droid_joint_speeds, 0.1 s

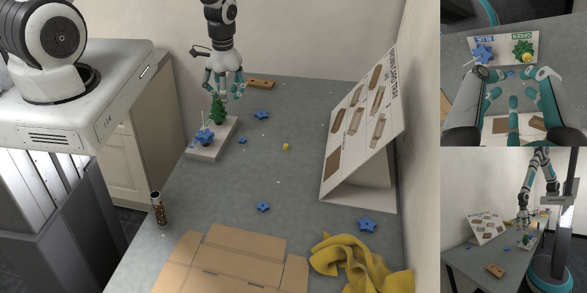R joints -63 42 114 0 25 40, 274 418 967, 0 -1 -100, 92 39 0, 46, tips 0 -31 146, 30 -10 147, 19 25 146, -18 25 147, -30 -10 147. Torso joints 867. Base. Camera 507 -533 1568, -21 74 -64, 97 21 -7

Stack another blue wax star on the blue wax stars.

[0.05, 0.54, -0.80, 0.00, 0.21, -0.55, 0.71, 0.000, 0.000, 0.000, 0.000, 0.000, 0.000, 0.000, 0.000, 0.000, 0.000, 0.000, 0.000, 0.000, 0.000, 0.000, 0.000, 0.000, 0.000, 0.00]
